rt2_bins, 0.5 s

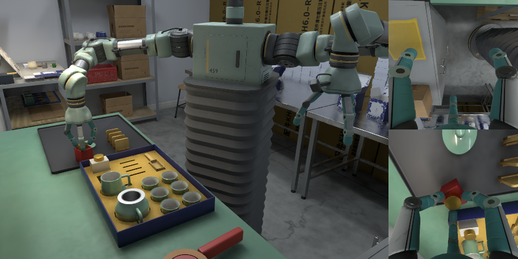R 442 -421 977, 0 0 -100, -31 95 0, 41, tips 0 -28 147, 24 14 147, -25 14 146. L 376 403 1181, 0 0 -100, 0 -100 0, 142, tips 0 82 147, 71 -41 147, -71 -41 147. Base. Camera 1157 428 1456, -82 -43 -38, -47 88 0

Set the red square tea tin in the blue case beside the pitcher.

0 128 128 128 128 128 128 227 128 133 127 124 125 128 132 126 127 128 128 128 128 128 128 0 128 128 128 128 128 128 128 128 128 128 128 128
